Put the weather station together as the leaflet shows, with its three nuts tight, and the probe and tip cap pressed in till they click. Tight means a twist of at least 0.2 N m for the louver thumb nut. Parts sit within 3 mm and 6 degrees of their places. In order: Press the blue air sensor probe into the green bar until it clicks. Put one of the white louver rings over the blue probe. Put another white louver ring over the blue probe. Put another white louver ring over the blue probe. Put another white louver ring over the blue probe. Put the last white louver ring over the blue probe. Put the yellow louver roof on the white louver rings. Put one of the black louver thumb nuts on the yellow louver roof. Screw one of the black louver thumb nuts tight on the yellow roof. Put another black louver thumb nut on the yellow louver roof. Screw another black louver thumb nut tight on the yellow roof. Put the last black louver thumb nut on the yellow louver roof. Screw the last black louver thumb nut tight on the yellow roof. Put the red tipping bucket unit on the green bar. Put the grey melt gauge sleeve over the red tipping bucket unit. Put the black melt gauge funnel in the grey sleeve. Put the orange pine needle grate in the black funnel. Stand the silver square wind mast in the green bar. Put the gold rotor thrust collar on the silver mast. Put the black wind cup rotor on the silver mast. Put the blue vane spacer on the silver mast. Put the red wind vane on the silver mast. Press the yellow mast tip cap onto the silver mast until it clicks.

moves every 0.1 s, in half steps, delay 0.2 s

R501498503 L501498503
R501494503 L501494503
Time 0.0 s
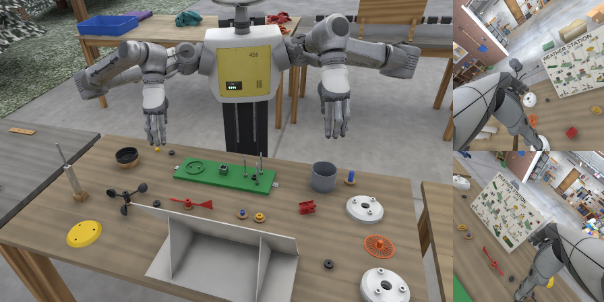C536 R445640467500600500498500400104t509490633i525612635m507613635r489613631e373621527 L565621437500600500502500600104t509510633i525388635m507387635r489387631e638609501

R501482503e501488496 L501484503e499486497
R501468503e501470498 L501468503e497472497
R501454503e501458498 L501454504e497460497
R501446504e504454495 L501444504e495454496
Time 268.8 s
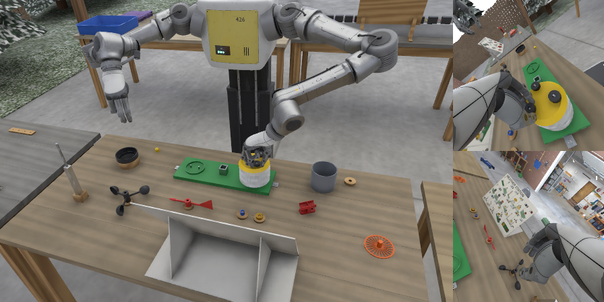C536 R413633486500600500519500402033t515526634i525575635m507575635r489544571e364611583 L520683474500600499594499467017t516466634i526433636m506433636r489454561e618597495

L499496504503610499500t497491498i499504499
L501494504501614498500t497491498m501503499
L501494504501614498500t497490497e398516465
L501496503501612496500t497491498i499503499
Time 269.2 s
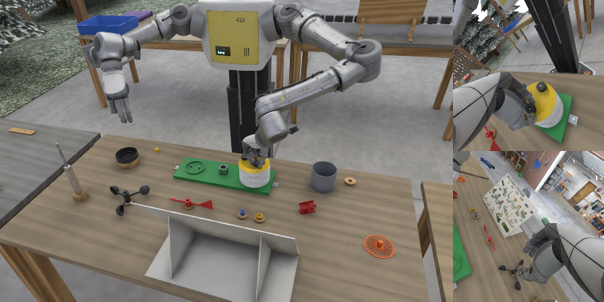C536 R413634486500600501519501402033t515526634i525575635m507575635r489544571e364612583 L520683474499600499545500410017t516467634i526434635m506434636r489454561e603600487

L499496502499612496500t497492498i499502499m500502499
L501496504499614497500t497493498e418500482
L501496504499614497500t498494498i500502499m500501499r500500501
L499496502497612497500t498494498r500501502e437474488
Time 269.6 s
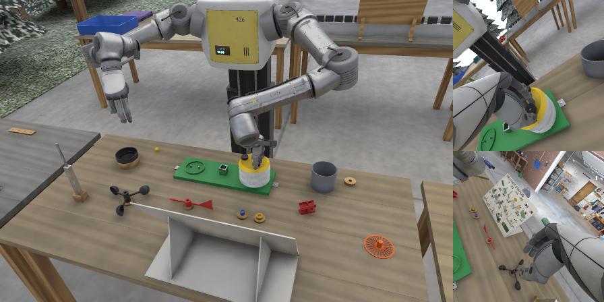C536 R413634486500600501519500402033t515526634i525575635m507575635r489544571e364611583 L520683474499600500465500406018t516468634i526433635m507434636r489454561e585602482

L499496502497612497500t499496499i500501500r500500501e442462490
L501496503498614499500t499500500i499501500m500501500r500500499e456452492
L501496503498580499500t500501500i499500500m500501500
L501496503498496499500t500501500m500499500e490488499
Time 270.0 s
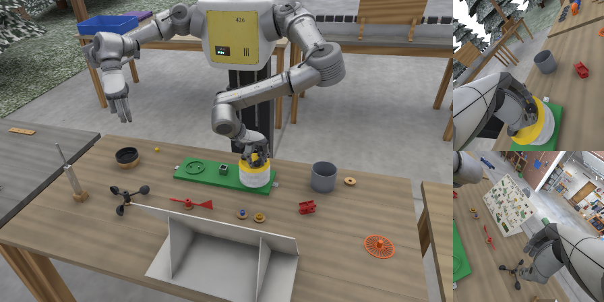C536 R412633486500600500519500402033t515526634i525575635m507575635r489544571e364611583 L520683474499600501408500462019t516468634i526432635m507433636r489454562e573597479

L502498501498422499500t500501500i500500499e502508501
L503500499498392499500t500501500i500500499m500498500
L502500501500386500500t499504500i500496500m500496500e530514504
L502498501500386500500t499504500m500496500
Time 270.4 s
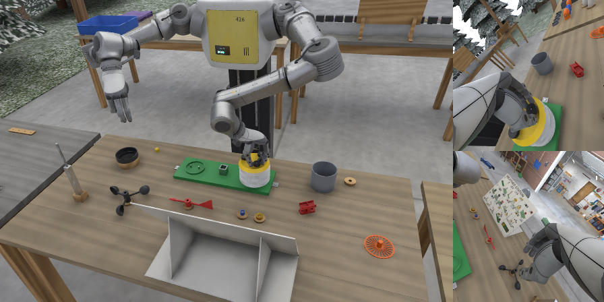C536 R412633486500600500519500402033t515526634i525575635m507575635r489544571e364611583 L520683475500600500413500450022t515470634i526431635m507432636r489454561e571593479

L504498501500386500500m500496500r500500502
L506498502501388503500t500499500r500501505
L504498501501388503500r500501506
L504500501499386502500r500501506
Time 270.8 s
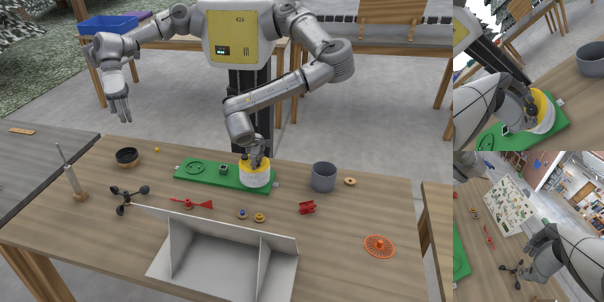C536 R412633486500600500519500402033t515526634i525575635m507575635r489544571e364611583 L519683475501600499478500403030t515473634i526428635m507428636r489454562e580595480

L504500501499386502500r500501505e589486529
L504498501499386502500r500501504
L504498501499390502500t501496500i500503500m500504500
L504500501499396502500t501494500i500505500m500506500e564468531
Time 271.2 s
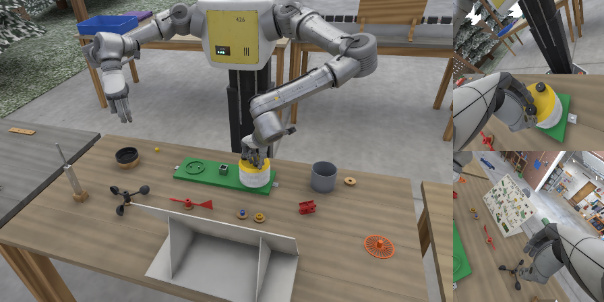C536 R413634486500600500519500402033t515526634i525575635m507575635r489544571e364612583 L520683474501600499556499417028t515472634i526427635m507427636r489456570e598594485

L504500501497404503500i500505500m500506500e544450525
L502498501497418503500t500498499i500501500m500502499
L500496506499434504500t500494498i499503499m500503498r500500499
L499498508501442504500t501488496i499506498m500505497r500500497e551554529
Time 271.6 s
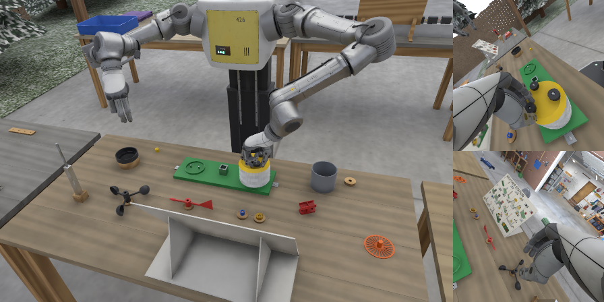C536 R413633486500600500519500402033t515526634i525575635m507575635r489544571e364612583 L520683474502600500597498476020t516467635i526430636m507431636r489456571e611586491

Re501502498 L499498508499450504500t501485496i499507498m500506498e554578534
L500496506497488503500t501484495r500500497e516530509
L500498506497530503500t501485495i499506498m499506498r500500497
L498498506499550502500t501486496i499507498r500500497
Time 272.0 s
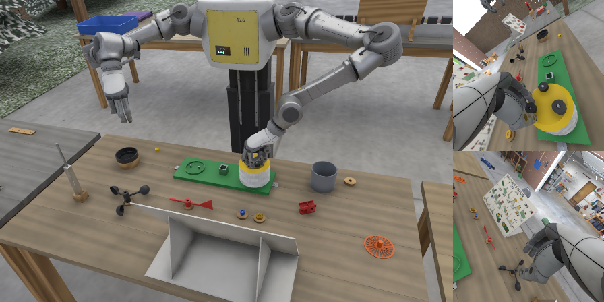C536 R413633486500600500519500402033t515526634i525575635m507575635r489544571e364612583 L520683474501600501599499513018t516466634i526432635m507433635r489456568e620592496

L499498504500554500500t501487497r500500497
L499498504501564498500t500489497i499507498m500505498r500499497
L500496506501578498500t501487496r500499497e456530473
L500496506502588501500t501486496i499508498r500499497
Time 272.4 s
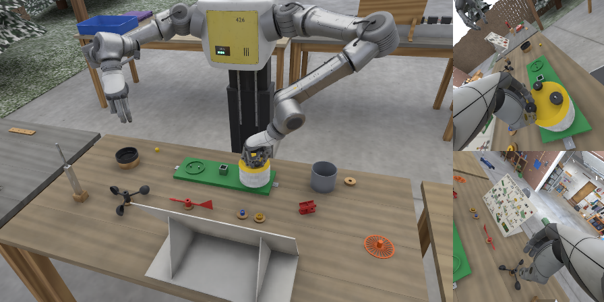C536 R412634486500600500519500402033t515526634i525575635m507575635r489544571e364612583 L520683474500600499598500478017t516465634i526431635m506433635r489456564e613583492

L498496506503600499500t500486496e435544466
L500496506501608498500t500486496i499507498r500499499
L500496506501612498500t500486496r499498499e406530465
L500498506501614498500t500486496
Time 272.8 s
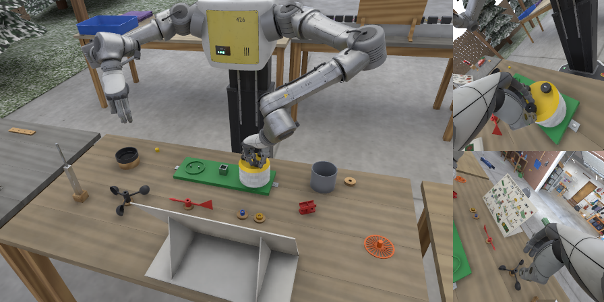C536 R413634486500600501519501402033t515526634i525575635m507575635r489544571e364611583 L520683474499600499563500422017t516466634i526432635m506433635r489455561e604590487

L502498507501614498500t500487496i499506498m500504499e400512472
L503498505499614497500t500487496m500503499
L503496505499612496500t500487496i499504499m500502500e419502484
L503496503497612495500t500486496
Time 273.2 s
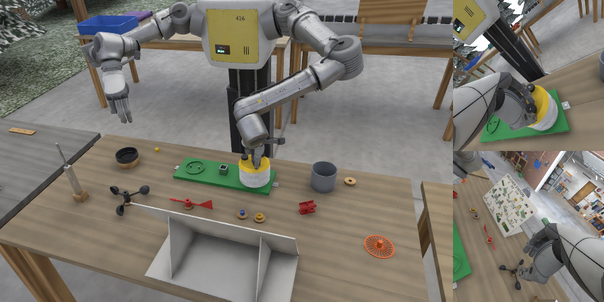C536 R413634486500600500519500402033t515526634i525575635m507575635r489544571e364611583 L520683474498600500486500401017t516467634i525433635m506435635r488453560e586594481

L503498503497614497500t500486496e439498493
L503498503498614499500t500491497i500503499m500501499
L503498503498614499500t500498500i500501500
L503498503496600499500t500501500i500500499m500499500e482490498
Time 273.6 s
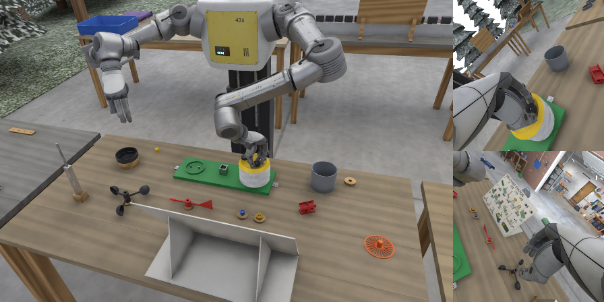C536 R412633486500600500519500402033t515526634i525575635m507575635r489544571e364611583 L519683474499600501418500442018t516467634i525432635m506434635r488453560e573594479

L501498503496558499500t500501500i500499500
L502498501498520499500i500499500
Lt500501500i500499500m500498500
Lt499504500i500497500m500496500
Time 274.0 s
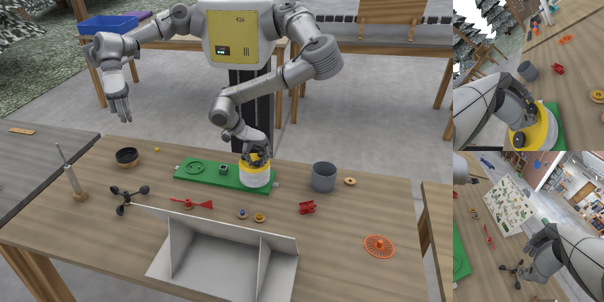C536 R413633486500600500519500402033t515526634i525575635m507575635r489544571e364611583 L520683475500600501400500495021t515469634i526431635m506433635r488453560e569592478

hold
Lt500502500m500496500r500501503
Lr500501505
Lt500499500r500501506
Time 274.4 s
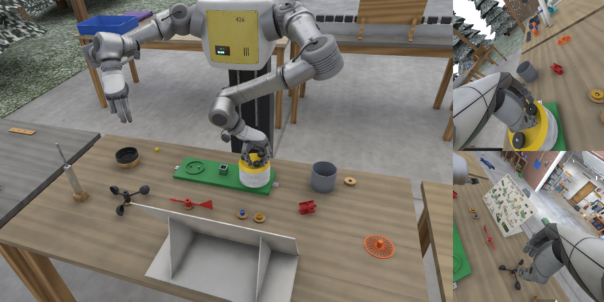C536 R413634486500600500519500402033t515526634i525575635m507575635r489544571e364611583 L520683475500600501400500495028t515473634i526428635m506430635r488453560e569592479

Lr501501506
Lr501501505
L504498501r500502504
hold
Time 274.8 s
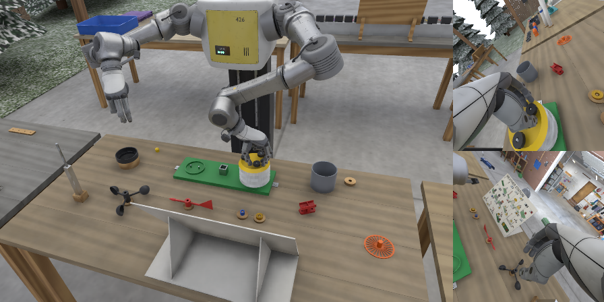C536 R412633486500600500519500402033t515526634i525575635m507575635r489544571e364611583 L520683475500600501400500495028t515472634i526428635m506428635r489455568e569592478

L502498501498468499500m501499500
L502500501498422499500r500500501
L502500501500396500500
L502500501502388501500e522512503
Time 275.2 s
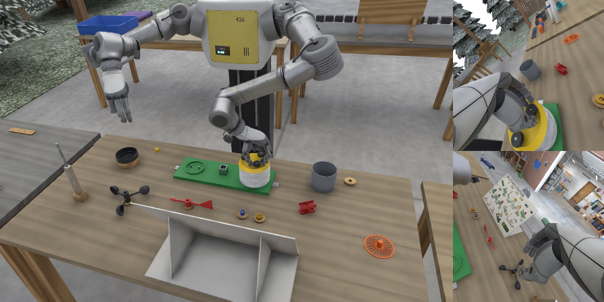C536 R413633486500600500519500402033t515526634i525575635m507575635r489544571e364611583 L520683474500600500402500479028t515472634i526427635m507427635r489457571e570592478

L504498501501388503500
L503498503499386502500
L503498503500386500500e562502510
L504498501502388501500
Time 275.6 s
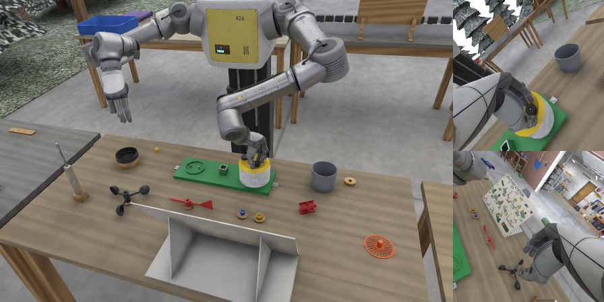C536 R412634486500600501519500402033t515526634i525575635m507575635r489544571e364611583 L520683474500600499447499415029t515472634i526427635m507427635r489456571e575594479

L503498499501388503500e582496520
L503498499499386502500
L504498501499386502500e588480528
L505500504499388502500t500498500
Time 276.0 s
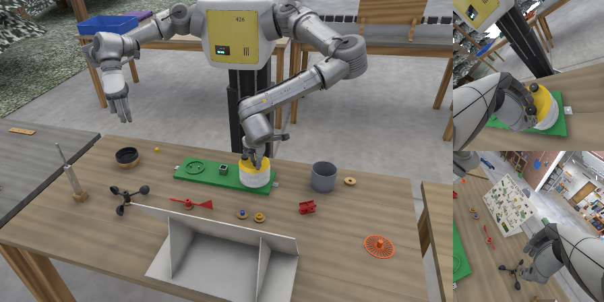C536 R412633486500600500519500402033t515526634i525575635m507575635r489544571e364611583 L520683474501600500526499403029t515472634i526427635m507427635r489456571e590594482

L502496501499396504500t501495500i500504500m500504500e570468531
L502496501499406504500t501494500
L503498503497416503500i500504500m500505500
L503500503497428503500t500499500i499500500m499500500
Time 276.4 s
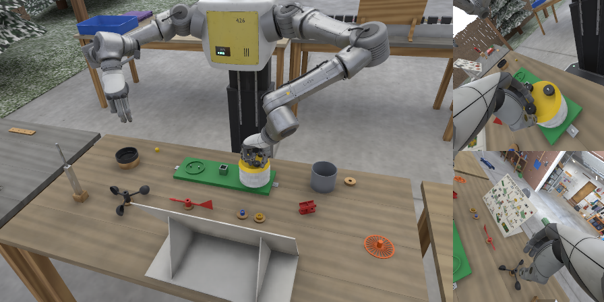C536 R413633486500600500519500402033t515526634i525575635m507575635r489544571e364612583 L520683474502600500586498450023t515469634i526429635m507429635r489456571e606588488

L499498504499442504500t500494498i499503499m499503499r500500499
L498498506501450504500t501488496i499506498m499506497r500500497e544546525
L500498506499450504500t501485495i499508498m500507497
L503498505497474503500t501485495i499506498m500505498r500500497
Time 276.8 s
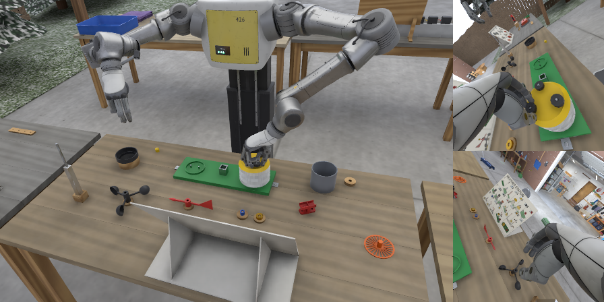C536 R412633486500600500519500402033t515526634i525575635m507575635r489544571e364611583 L520683474502600500600498497020t516467634i525431635m506431635r489456571e612581492

L500498506499512502500t501485496r500500497
L498498506500540500500t501487496i499508498r500500497
L499498502498548499500t501487496m500506498r500499497
L499498502498552499500t501487496r500499497e456478475
